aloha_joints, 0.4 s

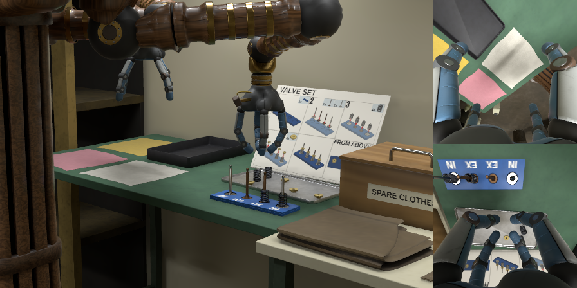R joints 54 96 -102 116 90 -77 16, 608 -254 974, -1 -1 -100, 71 70 -1, 38, tips 0 -29 179, 29 0 179, 0 29 179, -29 0 179. L joints -61 91 82 120 -94 -96 31, 587 199 1095, 0 0 -100, 0 -100 0, 195, tips 0 110 179, 110 0 179, 0 -110 179, -110 0 179. Torso joints 340. Base. Camera -951 -1441 1377, 74 64 -20, 66 -75 0
[-1.058, 1.589, 1.436, 2.086, -1.646, -1.680, 0.533, 1.00, 0.000, 0.110, 0.179, 0.110, 0.000, 0.179, 0.000, -0.110, 0.179, -0.110, 0.000, 0.179, 0.948, 1.678, -1.784, 2.018, 1.579, -1.343, 0.277, 0.19, 0.000, -0.029, 0.179, 0.029, 0.000, 0.179, 0.000, 0.029, 0.179, -0.029, 0.000, 0.179, 0.340, 0.000, 0.000, 0.000]

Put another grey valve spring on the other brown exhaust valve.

[-1.058, 1.588, 1.438, 2.087, -1.645, -1.680, 0.533, 1.00, 0.000, 0.110, 0.179, 0.110, 0.000, 0.179, 0.000, -0.110, 0.179, -0.110, 0.000, 0.179, 0.822, 1.638, -1.808, 1.887, 1.557, -1.330, 0.279, 0.20, 0.000, -0.028, 0.179, 0.029, 0.000, 0.179, 0.000, 0.029, 0.179, -0.029, 0.000, 0.179, 0.341, 0.000, 0.000, 0.000]
